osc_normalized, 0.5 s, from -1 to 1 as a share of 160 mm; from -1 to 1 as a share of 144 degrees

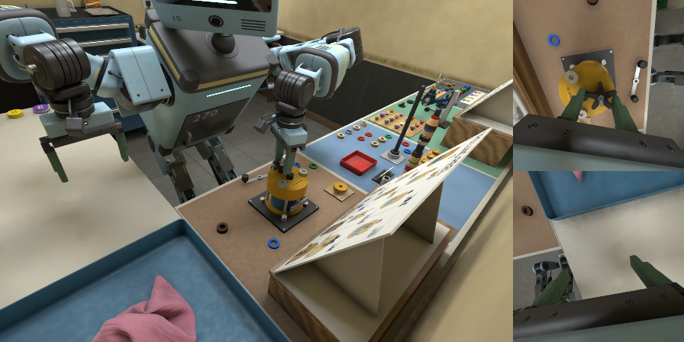R 295 -439 211, 0 0 -100, 0 -100 0, 110. L 471 -37 144, 0 0 -100, -93 37 0, 48. Base. Camera 862 -513 577, -57 55 -61, 66 75 6

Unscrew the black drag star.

[0.000, 0.000, 0.000, 0.000, 0.000, 0.000, -1.00, 0.004, -0.001, 0.000, 0.000, 0.000, 0.017, -0.30, 0.000, 0.000, 0.000]
